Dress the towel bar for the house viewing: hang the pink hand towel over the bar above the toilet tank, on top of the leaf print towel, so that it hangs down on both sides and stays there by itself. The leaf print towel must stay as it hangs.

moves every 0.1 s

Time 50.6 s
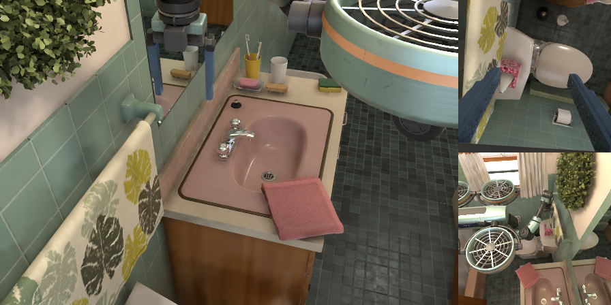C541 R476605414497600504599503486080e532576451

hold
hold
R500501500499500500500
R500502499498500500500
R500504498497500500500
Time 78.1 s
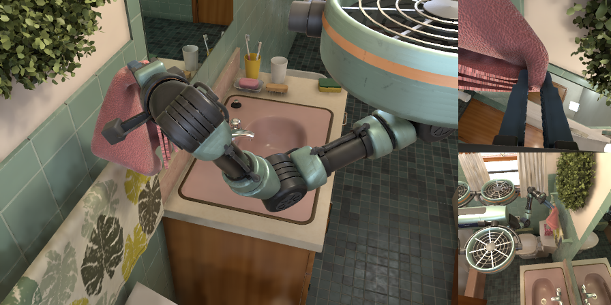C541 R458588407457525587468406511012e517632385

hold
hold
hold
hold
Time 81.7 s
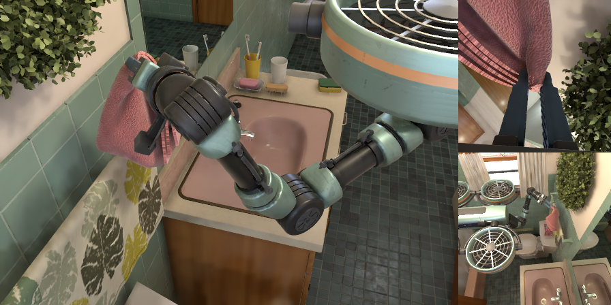C541 R458587409454523586429432480012e523635375

hold
hold
hold
hold
hold
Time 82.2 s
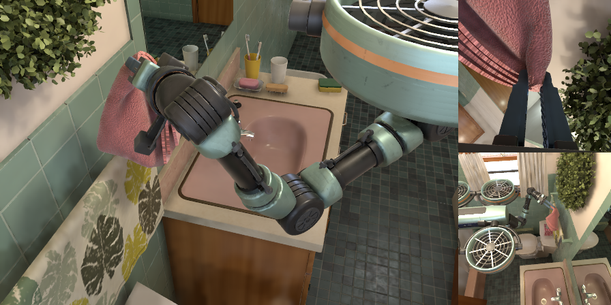C541 R458587409454523586429432480012e523635375

hold
hold
R494501508504498498500
R488502516507497497500
R486503520507497496500
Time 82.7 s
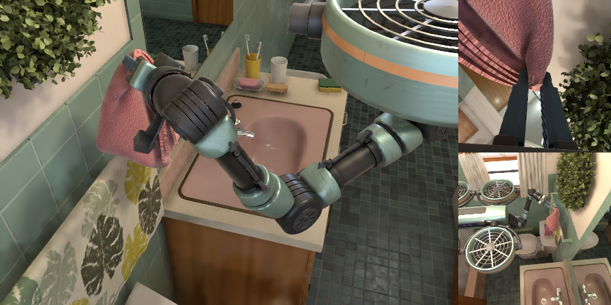C541 R455588413453520586428435476012e523637378

R485503520508496496500
R483504519509495496500
R481506516508496496500
R480509511507496497500
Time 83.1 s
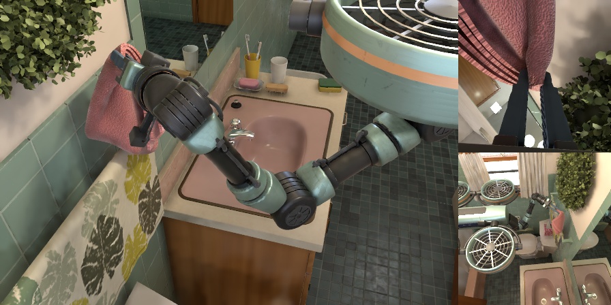C541 R448590421449514585426442465012e522642384

R478513506507496497500
R479515501504497499500
R481515495500498502500
R484515492497498505500
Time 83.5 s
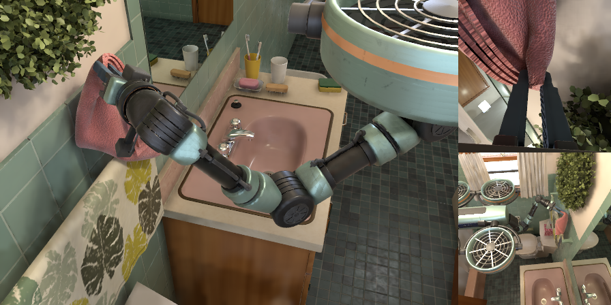C541 R439596422446510584427444460012e522644386

R487513490495499506500
R489513488494499506500
R490512486493499506500
R490511485492499506500
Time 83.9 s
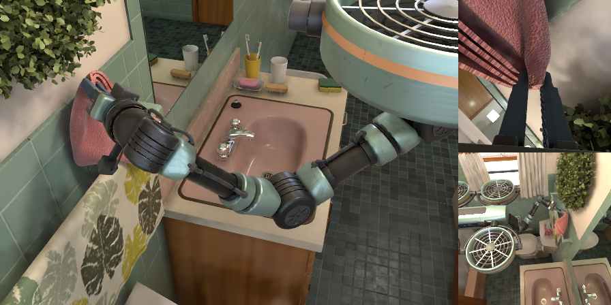C541 R433602417444512582433435464012e522643385

R491510484491500506500
R492510483491500505500
R493510482491499505500
R493510482491499505500
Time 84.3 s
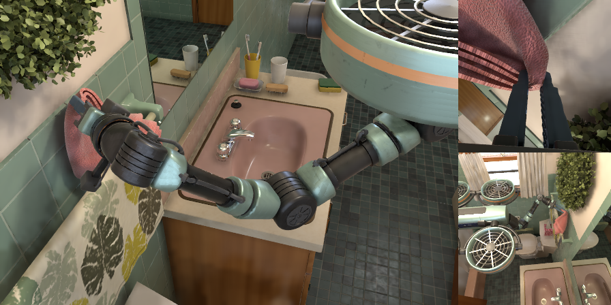C541 R429607409443519580439426473012e522640381

R492510482491500505500
R492510482491500505500
R492510482491499504500
R492510482491499504500
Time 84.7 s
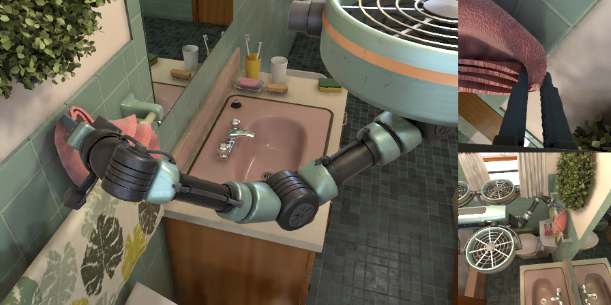C541 R426611401441525577444419483012e522636378

R493509483491500504500
R493508484492500504500
R494507486493499504500
R497505492
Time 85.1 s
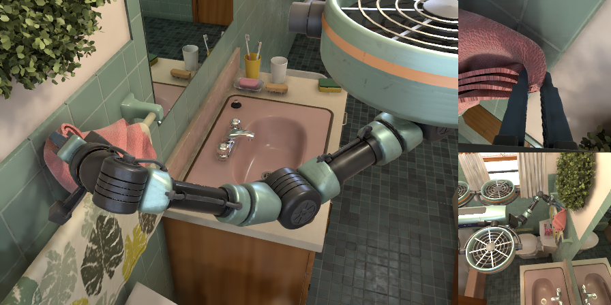C541 R423615394439530573448415492012e522632376

R499501498
hold
hold
hold
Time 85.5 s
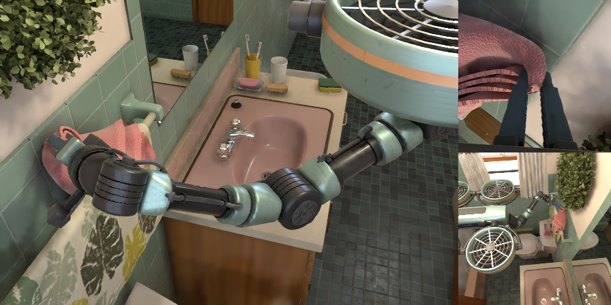C541 R422615394438531573449415492012e522632375

R500500500499501501500
hold
hold
hold
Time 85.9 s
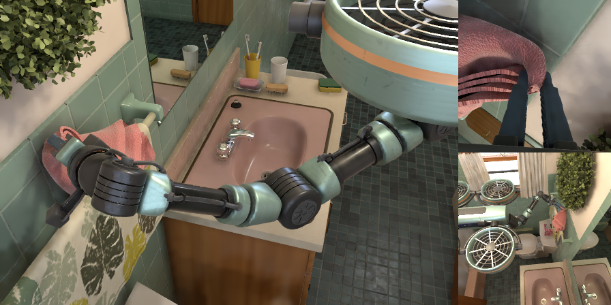C541 R422616394439531573449414493012e522632375

R508504499498499500500
R515510498497498500500
R519513498496498500500
R521514497496498500500
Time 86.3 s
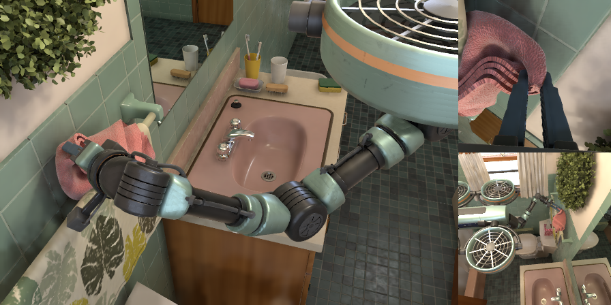C541 R429620393436534569449414495012e525640375

R520517497496498499500
R518519496497498497500
R516521494498498495500
R513522493499498495500
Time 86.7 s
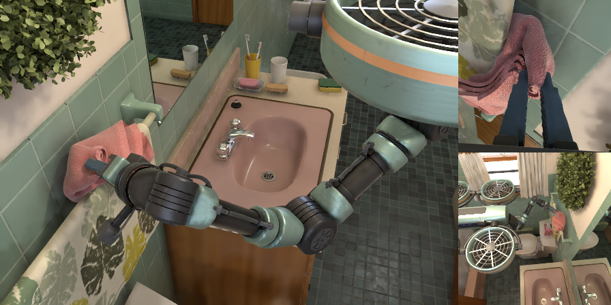C541 R437628391435538566445416495012e531649375

R511520493500498494500
R509517494500499494500
R504511497499499496500
R501505499
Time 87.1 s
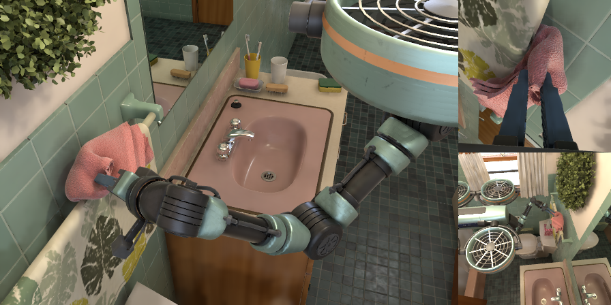C541 R440634388436542564441419494012e534653375

hold
hold
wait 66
R498504492499499498500
R496507483497497497500
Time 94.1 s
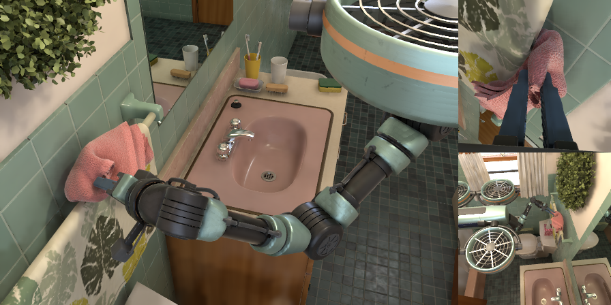C541 R439635386435543563440420494012e534653375

R494508479496495497500
R492508477497494498500
R490505477498492499500
R488503477499490499500
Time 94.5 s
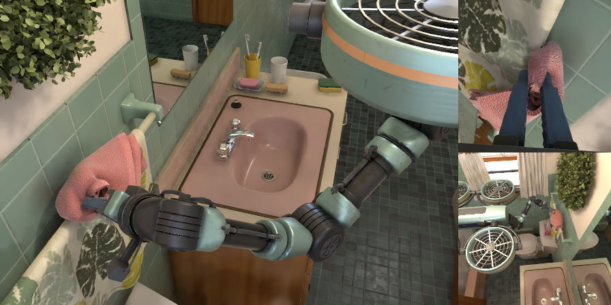C541 R435637376430547555440421491012e534651372

R488502479499490499500
R489502482500491499500
R493501489
R497501496500498499500
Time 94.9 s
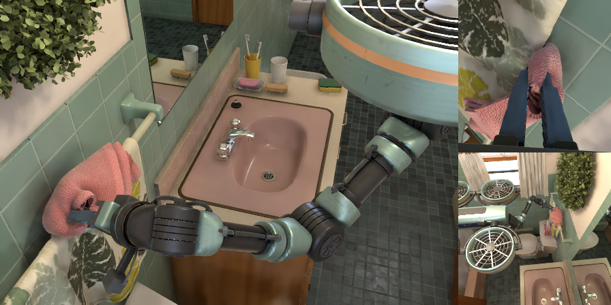C541 R431638370426547548441421486012e533649371

hold
hold
hold
R500500500
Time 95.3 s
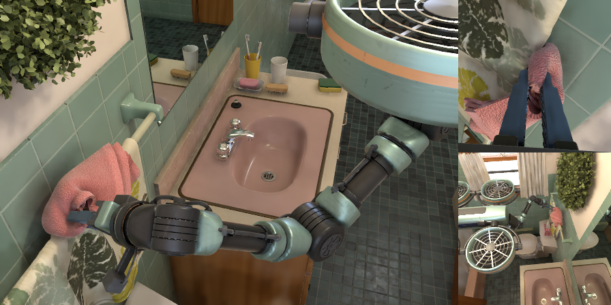C541 R431638370426547547441421486012e533649371

hold
hold
hold
hold
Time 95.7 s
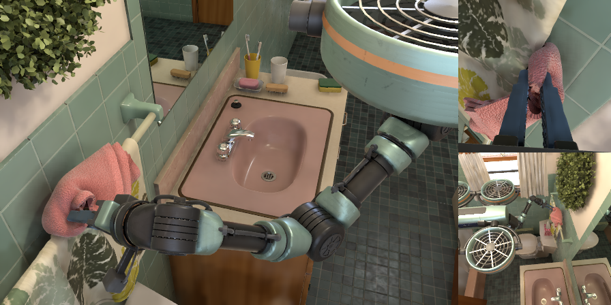C541 R431638370426547547440421486012e533649371

hold
hold
hold
hold
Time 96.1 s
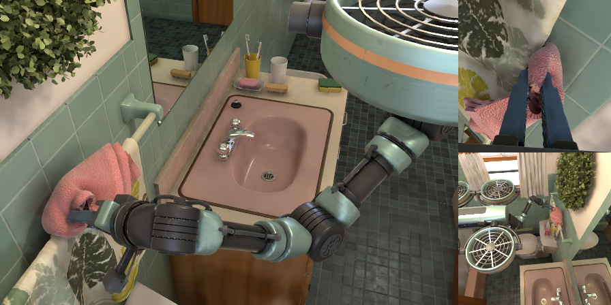C541 R431638370426547548440421486012e533649371

hold
hold
hold
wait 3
R502495498
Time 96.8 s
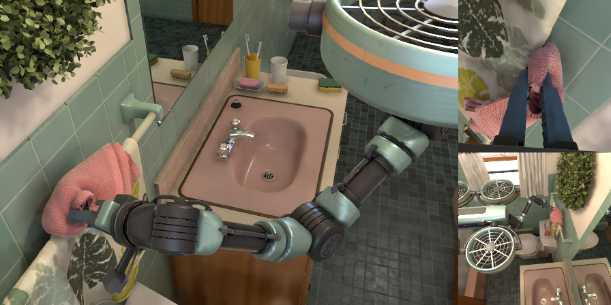C541 R431638370426547548440421486012e533649371

R504488496501500500500e501495493
R504484495501500501500
R504482494
R502481492501498501500
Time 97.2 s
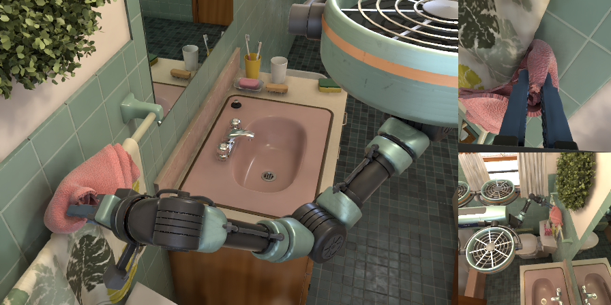C541 R433631368426546548441420485012e533646369

R500483491502497501500
R498485491501497501500
R498487492501498501500
R499492495501498501500
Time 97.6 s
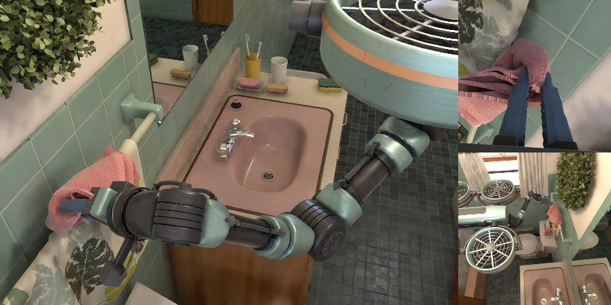C541 R433625365424545546443420482012e532642367

R499498498
hold
hold
hold
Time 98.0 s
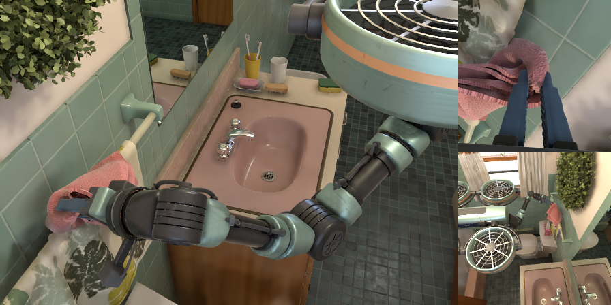C541 R432624364423544546443420482012e532642367

hold
hold
hold
hold
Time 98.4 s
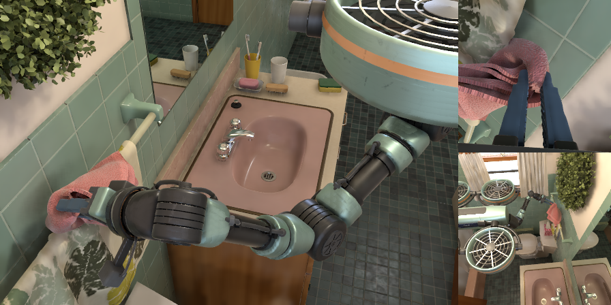C541 R432624364423544546443420482012e532642367

hold
hold
hold
hold
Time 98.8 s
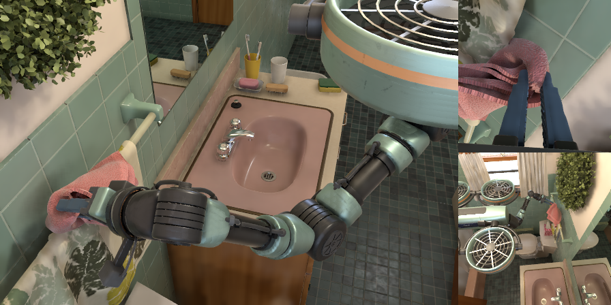C541 R432624364423544546443420482012e532642367

hold
hold
hold
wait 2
R499500500501499500500
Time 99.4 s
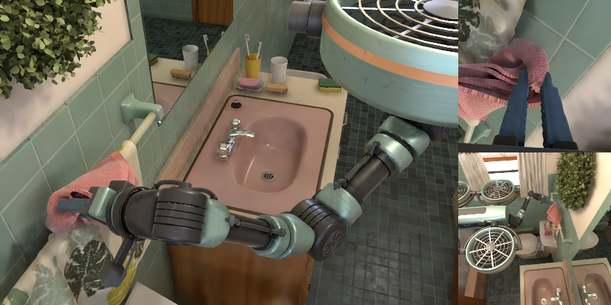C541 R432624364423544546443420482012e532642367

R491500499503496498500
R482500498505493496500
R479502499507491495500
R480505499507489494500
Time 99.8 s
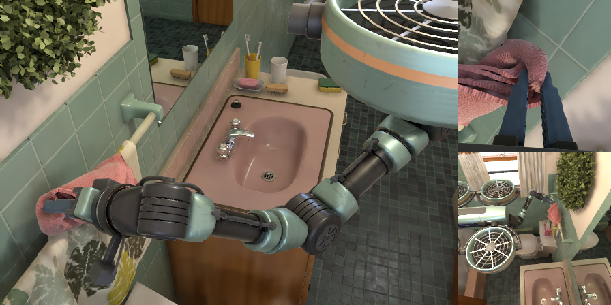C541 R426625364422546542441425472012e529639368

R482508499508489494500
R484510499508490494500
R486511499508491495500
R488511499507492495500
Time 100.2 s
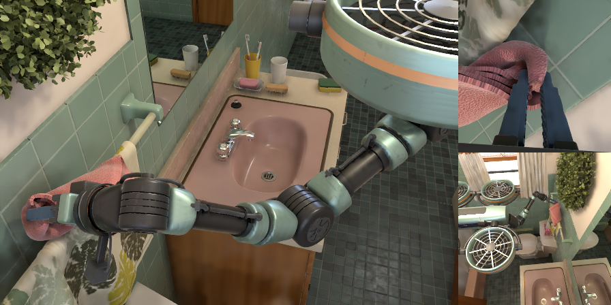C541 R419629364420548536440434455012e526637371

R493507500
hold
hold
hold
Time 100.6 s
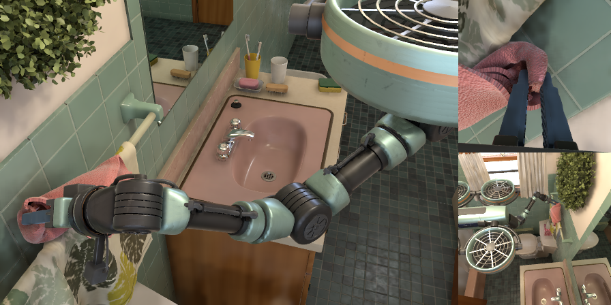C541 R417630364420549535440437451012e526637371

hold
hold
hold
hold
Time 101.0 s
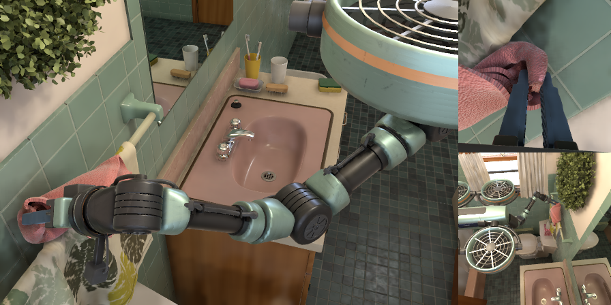C541 R417630364420549535439437451012e526637371

hold
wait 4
R499500499501500499534
hold
R500500500
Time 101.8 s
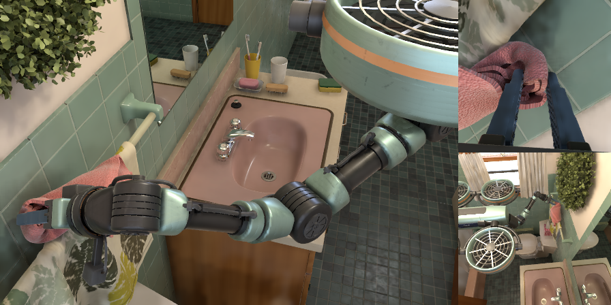C541 R417630364421550536439438451033e526636371

hold
hold
hold
hold
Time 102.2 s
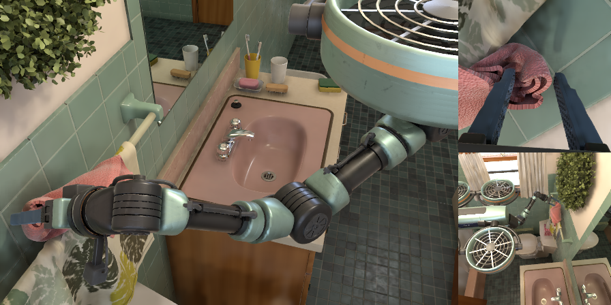C541 R417630364421550535439438451046e526636371

R504498498498500500500
R512493496496501500500
R519489493495502499500
R523485491495503499500
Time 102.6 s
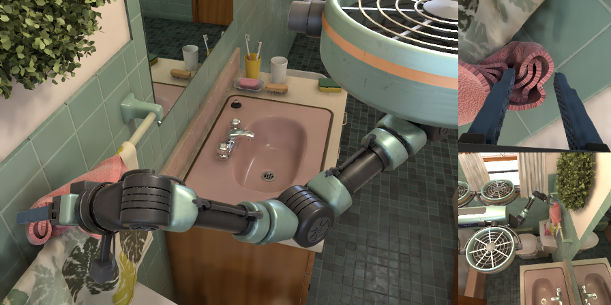C541 R422628362422552534438436455046e527637370

R525483489494504499500
R526483489493504498500
R523486491494503498500
R517489494496502499500
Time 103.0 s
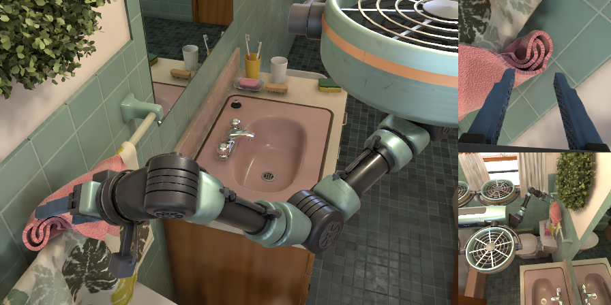C541 R433621357424557533435433464046e530635365

R510493496497501500500
hold
R501500500
hold
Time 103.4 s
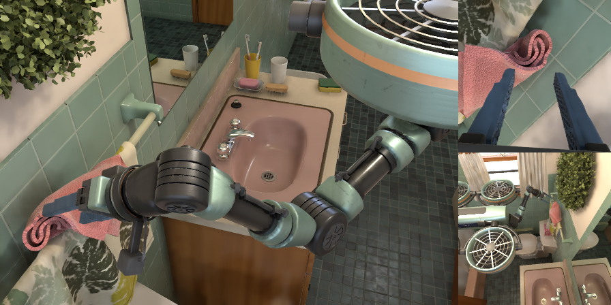C541 R436619356425557532434432467046e530635364

hold
hold
R506504500501501503500
R513508501502501507500
R520511501504501511500
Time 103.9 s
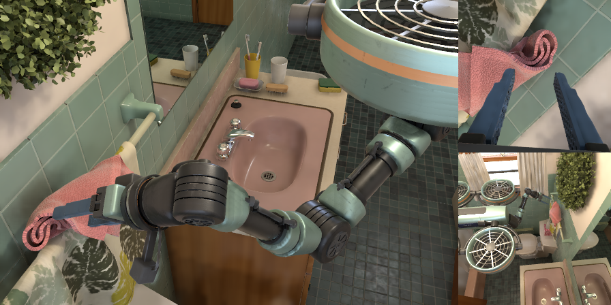C541 R440621356421551534439428466046e533640364

R524514502504501514500
R523518503504501515500
R521521505505501516500
R516525508505501516500
